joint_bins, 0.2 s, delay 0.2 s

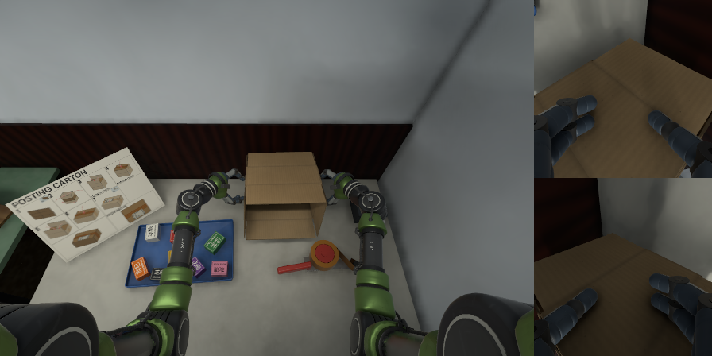R joints 13 1 90 -115 42 -50, 616 -203 220, 42 45 -79, -85 -11 -52, 55, tips 0 -36 146, 12 35 147, -12 37 147. L joints 2 2 86 -110 36 -49, 619 100 218, 38 -56 -74, 84 -14 53, 54, tips 0 35 146, 12 -35 146, -12 -37 147. Torso joints 784. Base. Head 0 55. Camera 107 0 1019, 57 0 -82, 0 -100 0

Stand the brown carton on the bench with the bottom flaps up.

122 119 150 103 148 161 110 128 128 128 128 128 128 128 128 128 136 119 150 109 156 156 119 128 129 128 128 128 128 128 129 128 128 128 128 128 128 128
